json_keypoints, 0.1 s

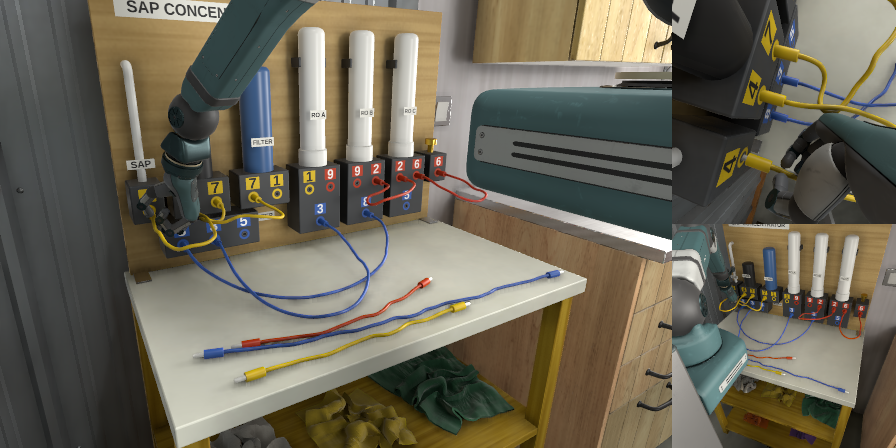R 704 381 147, 51 69 -51, -6 -56 -82, 2, tips 17 34 106, 18 59 108, 7 44 74. Camera -136 478 404, 82 -48 -32, -51 -86 1
{"arm": {"points": [642.7, 297.7, 208.5, 704.2, 387.2, 156.3, 702.9, 374.6, 137.9], "thumb": [17.2, 34.1, 106.5], "index": [18.2, 59.2, 107.7], "middle": [6.6, 43.7, 73.9]}}

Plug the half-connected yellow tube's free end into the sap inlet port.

{"arm": {"points": [643.8, 297.9, 208.4, 705.3, 386.7, 155.2, 704.1, 375.4, 138.7], "thumb": [17.0, 36.1, 106.3], "index": [18.2, 54.2, 107.7], "middle": [6.6, 43.5, 73.6]}}
